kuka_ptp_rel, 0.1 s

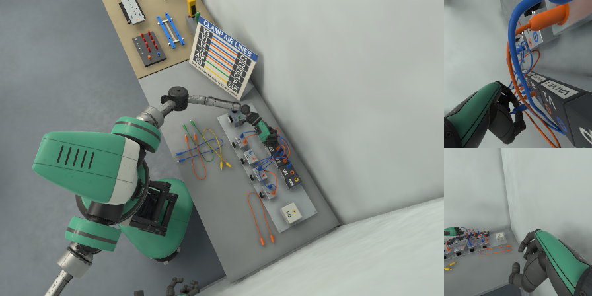R joints 78 109 -57 128 136 -40 13, 415 -258 321, 7 70 -71, 98 9 19, 13, tips 17 27 107, 17 67 108, 6 43 74, -10 41 66, -22 39 60. L joints 26 64 -17 80 126 -34 -143, 638 449 121, 91 17 -37, -19 98 0, 1, tips 19 -35 106, 19 -56 108, 7 -45 62, -10 -43 56, -22 -42 51. Torso joints 230. Base. Camera 511 -168 1425, -9 35 -93, 96 26 0

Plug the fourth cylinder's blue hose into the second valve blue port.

R: GRIP(13.2)
L: PTP_REL {A1 -0.09, A2 -0.67, A3 0.39, A4 -0.59, A5 0.18, A6 -0.49, A7 -1.18}
L: GRIP(0.5)
